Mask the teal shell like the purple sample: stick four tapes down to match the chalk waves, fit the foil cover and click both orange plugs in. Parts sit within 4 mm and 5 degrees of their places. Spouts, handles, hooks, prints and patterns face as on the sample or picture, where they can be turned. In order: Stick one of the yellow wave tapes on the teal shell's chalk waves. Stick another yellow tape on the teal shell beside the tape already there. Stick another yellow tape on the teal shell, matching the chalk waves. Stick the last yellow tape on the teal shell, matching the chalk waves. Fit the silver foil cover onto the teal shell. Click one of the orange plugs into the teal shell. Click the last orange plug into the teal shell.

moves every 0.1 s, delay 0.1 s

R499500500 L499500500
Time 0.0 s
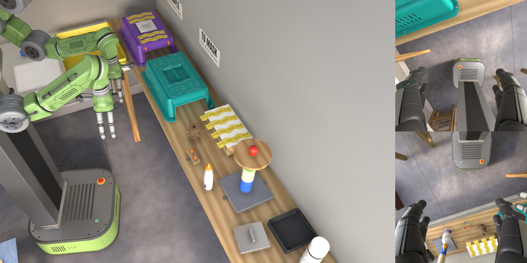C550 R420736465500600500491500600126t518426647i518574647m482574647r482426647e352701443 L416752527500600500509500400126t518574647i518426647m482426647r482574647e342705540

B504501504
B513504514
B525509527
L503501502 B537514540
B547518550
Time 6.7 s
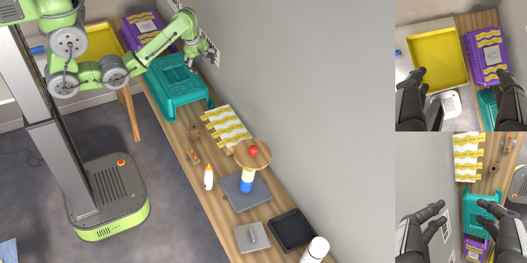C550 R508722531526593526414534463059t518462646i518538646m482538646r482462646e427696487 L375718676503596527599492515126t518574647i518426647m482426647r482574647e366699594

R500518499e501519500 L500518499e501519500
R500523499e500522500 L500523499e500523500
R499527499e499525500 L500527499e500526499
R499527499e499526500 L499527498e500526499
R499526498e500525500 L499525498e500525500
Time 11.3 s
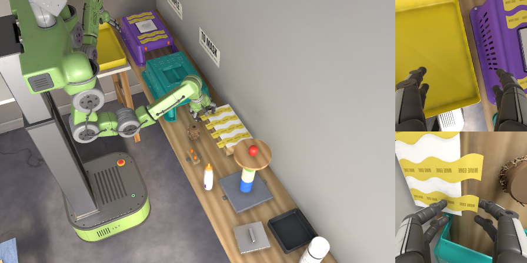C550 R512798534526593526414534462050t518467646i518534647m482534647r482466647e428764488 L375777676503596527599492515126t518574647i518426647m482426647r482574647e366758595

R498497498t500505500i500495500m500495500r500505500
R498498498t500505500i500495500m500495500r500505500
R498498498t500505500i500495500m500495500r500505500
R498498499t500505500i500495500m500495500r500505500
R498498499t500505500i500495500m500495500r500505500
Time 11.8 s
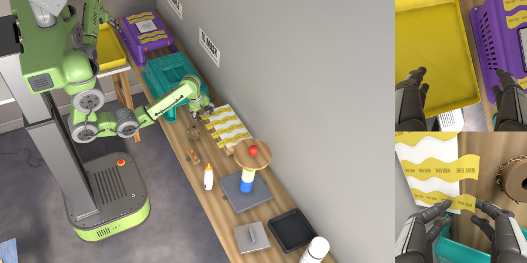C550 R511797533526593526414535463035t518475646i518526647m482526647r482474647e427764487 L375777676503596527599492515126t518574647i518426647m482426647r482574647e366758595

R498498498t500505500i500495500m500495500r500505500
R498498498t500505500i500495500m500495500r500505500
Rt500505500i500495500m500495500r500505500
R498499499t500505500i500495500m500495500r500505500
R498499499t500505500i500495500m500495500r500505500
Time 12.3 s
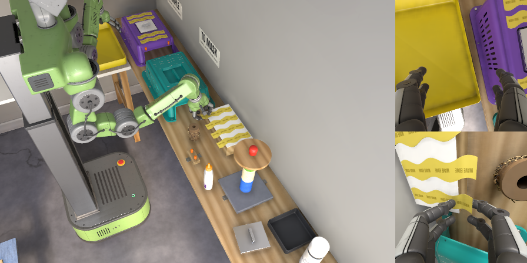C550 R510796533526593526414535463020t518483646i518519647m482519647r482481647e427764487 L375777676503596527599492515126t518574647i518426647m482426647r482574647e366758595

R498498499t500505500i500495500m500495500r500505500
R498498498t500505500i500495500m500495500r500505500
Rt500505500i500495500m500495500r500505500
Rt500505500i500495500m500495500r500505500
R499500499t500505500i500495500m500495500r500505500
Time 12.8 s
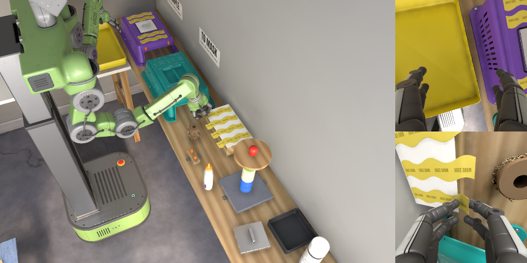C550 R509796532526593526414535463003t518492646i518511647m482511647r482489647e426764487 L375777676503596527599492515126t518574647i518426647m482426647r482574647e366758595

Ri500495500m500495500r500505500
R498499499t500501499i500498499m500498499r500502499
Rt500513493i500481490m500482490r500518490
Rt500525484i500465476m500466477r500534477
Rt500533476i500457464m500458465r500542465
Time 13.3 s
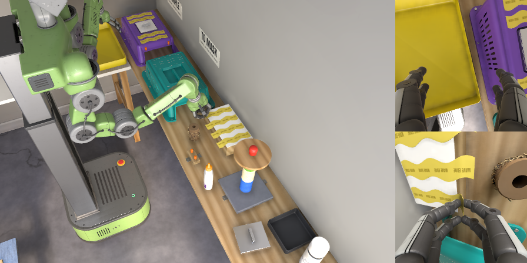C550 R509796532526593526414535463000t518494647i518507647m482506646r482494646e426764487 L375777676503596527599492515126t518574647i518426647m482426647r482574647e366758594

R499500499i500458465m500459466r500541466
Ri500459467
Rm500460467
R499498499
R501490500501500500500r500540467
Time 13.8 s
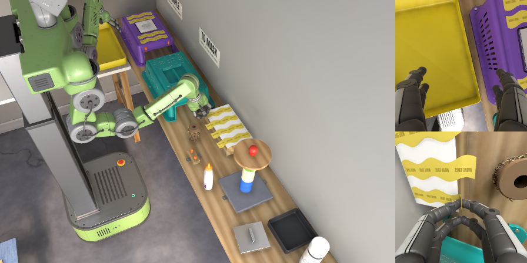C550 R509796533526593526414535462000t518495645i518505645m482505645r482496645e426764487 L375777676503596527599492515126t518574647i518426647m482426647r482574647e366758594

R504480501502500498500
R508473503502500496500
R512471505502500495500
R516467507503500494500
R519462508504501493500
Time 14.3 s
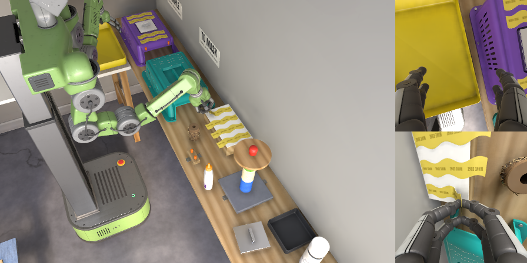C550 R513788534530591528416539463000t519496645i518505645m482505645r482496645e429761488 L375777676503596527599493515126t518574647i518426647m482426647r482574647e366758594

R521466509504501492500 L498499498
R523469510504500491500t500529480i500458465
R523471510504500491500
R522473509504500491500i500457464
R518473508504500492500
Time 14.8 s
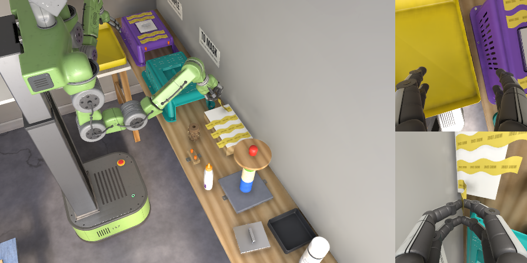C550 R525770539542584534422553466000t518497644i518507646m482505645r482496645e437756492 L375777676503596527599492515126t518574647i518426647m482426647r482574647e366758594

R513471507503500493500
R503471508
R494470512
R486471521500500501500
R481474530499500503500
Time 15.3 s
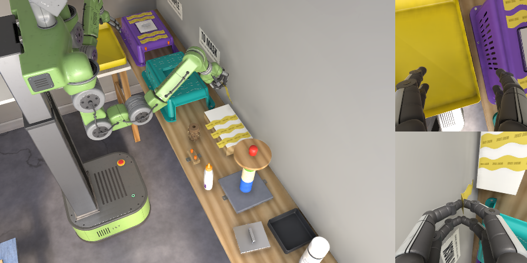C550 R530756545550578537427561468000t518498644i518507646m482505645r482496645e442751495 L375777676503596527599492515126t518574647i518426647m482426647r482574647e366758594

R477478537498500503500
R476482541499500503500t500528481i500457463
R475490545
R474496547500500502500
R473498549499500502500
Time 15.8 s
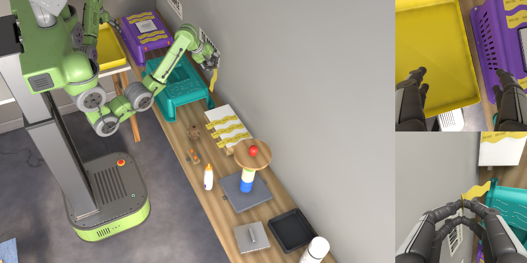C550 R519746565546581536425557467000t518497644i518507646m482505645r482496645e442743506 L375777676503596527599492515126t518574647i518426647m482426647r482574647e366758594

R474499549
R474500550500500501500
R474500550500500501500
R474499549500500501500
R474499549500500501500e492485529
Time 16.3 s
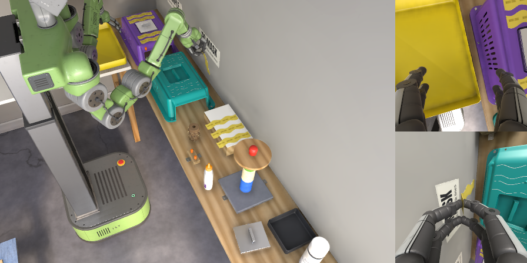C550 R506746591544583534423554467000t518497644i518507646m482505645r482496645e439738521 L375777676503596527599492515126t518574647i518426647m482426647r482574647e366758594

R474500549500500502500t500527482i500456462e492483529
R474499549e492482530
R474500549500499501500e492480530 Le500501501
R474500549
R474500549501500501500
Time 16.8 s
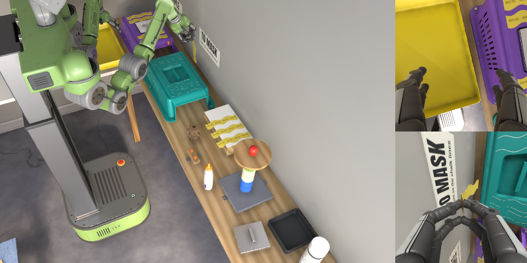C550 R493746618542585532421552466000t518497644i518506646m482505645r482496645e435728537 L375777676503596527599492515126t518574647i518426647m482426647r482574647e366758594

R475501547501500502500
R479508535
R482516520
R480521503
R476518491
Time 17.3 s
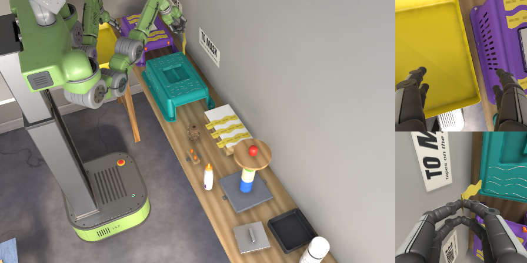C550 R481750639540586532420550466000t518497644i518506646m482505645r482496645e430719550 L375777676503596527599492515126t518574647i518426647m482426647r482574647e366758594

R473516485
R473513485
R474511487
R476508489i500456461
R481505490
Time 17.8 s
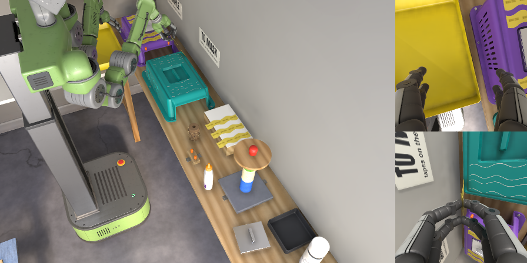C550 R468758634540585533421550466000t518497644i518506646m482505645r482496645e423733544 L375777676503596527599492515126t518574647i518426647m482426647r482574647e366758594

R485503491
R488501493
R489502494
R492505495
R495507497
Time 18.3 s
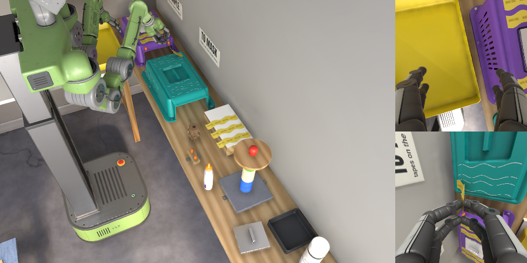C550 R460760631540586533421550466000t518497644i518506646m482505645r482496645e418737541 L375777676503596527599492515126t518574647i518426647m482426647r482574647e366758594

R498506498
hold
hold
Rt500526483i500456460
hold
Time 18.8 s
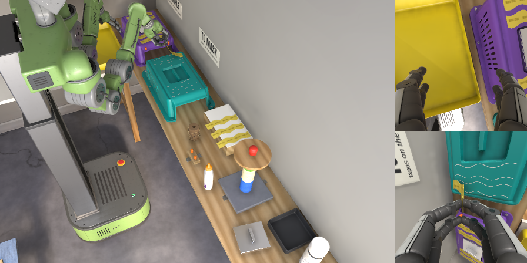C550 R459762630540586533421550466000t518497644i518506646m482505645r482496645e418739540 L375777676503596527599492515126t518574647i518426647m482426647r482574647e366758594

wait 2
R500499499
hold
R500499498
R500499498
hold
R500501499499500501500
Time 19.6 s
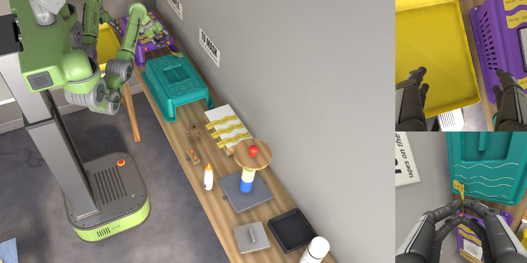C550 R459762630540586533421550466000t518497645i518506646m482505645r482496645e418739540 L375777676503596527599492515126t518574647i518426647m482426647r482574647e366758594

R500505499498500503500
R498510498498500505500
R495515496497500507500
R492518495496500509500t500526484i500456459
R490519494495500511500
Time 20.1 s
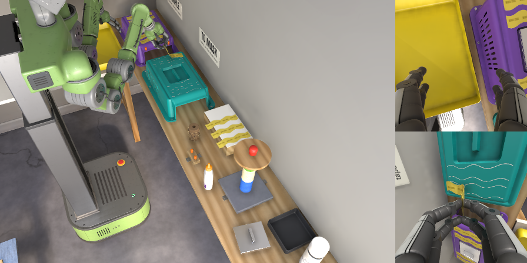C550 R458768630533590529417542464000t518497645i518506646m482505645r482496645e419739541 L375777676503596527599492515126t518574647i518426647m482426647r482574647e366758594

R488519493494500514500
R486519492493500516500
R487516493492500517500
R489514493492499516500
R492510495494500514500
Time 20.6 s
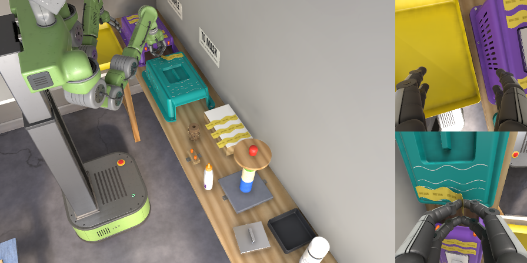C550 R451778626505598517409511460000t518497645i518506646m482505645r482496645e424735544 L375777676503596527599492515126t518574647i518426647m482426647r482574647e366758594

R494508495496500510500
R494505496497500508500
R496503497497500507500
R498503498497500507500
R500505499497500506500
